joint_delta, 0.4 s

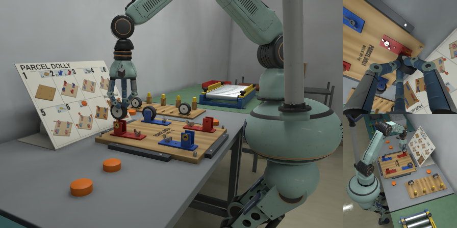R joints -37 34 89 -6 50 37, 431 328 933, 0 0 -100, 100 5 0, 13, tips 0 -7 145, 16 9 146, -15 9 147. Torso joints 273. Base. Camera -85 1037 1114, 41 -88 -24, -90 -43 2

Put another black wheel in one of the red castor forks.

R505501513509482494487t500503499i483496492m516496492 B500500500
